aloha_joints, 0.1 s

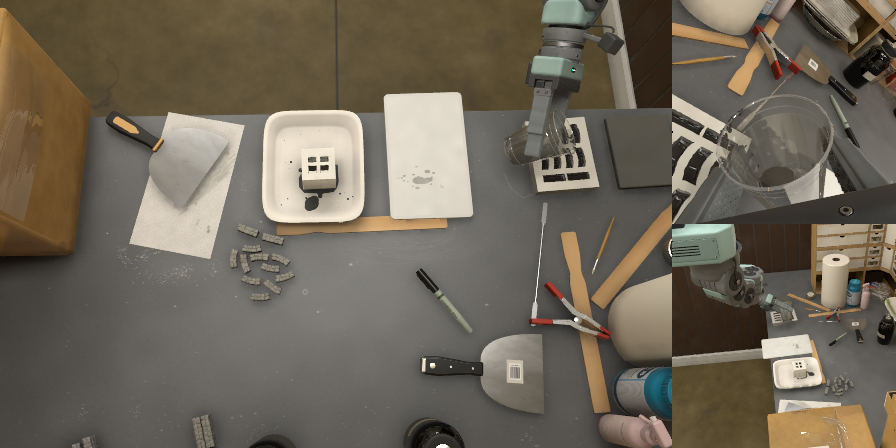R joints -53 25 -25 -7 -64 -30 -98, 372 519 94, 86 -13 -50, 32 -63 71, 69. Torso joints 528. Camera 746 178 981, -27 -1 -96, 1 100 -1
[-0.925, 0.431, -0.431, -0.126, -1.123, -0.531, -1.713, 0.62, 0.528]

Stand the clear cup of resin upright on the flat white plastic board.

[-0.867, 0.426, -0.463, -0.120, -1.107, -0.552, -1.619, 0.61, 0.528]
